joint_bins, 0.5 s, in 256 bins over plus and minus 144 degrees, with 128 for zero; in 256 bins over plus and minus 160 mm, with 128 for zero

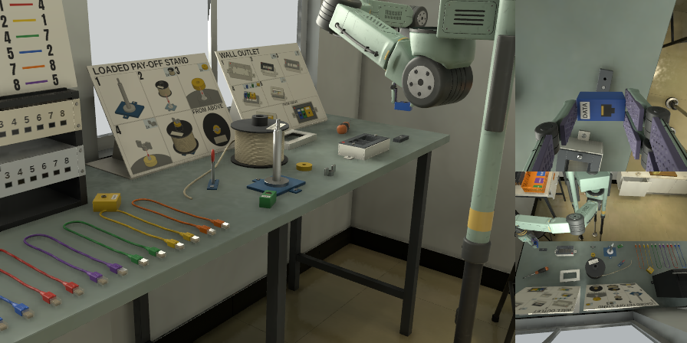R joints 30 110 96 89 70 84 -21, 373 -537 132, 1 -1 -100, -100 10 -1, 49. Torso joints 618. Base. Camera 94 1282 464, 37 -88 -31, -92 -39 1

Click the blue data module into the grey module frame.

109 127 121 147 129 129 132 80 129 128 128 128
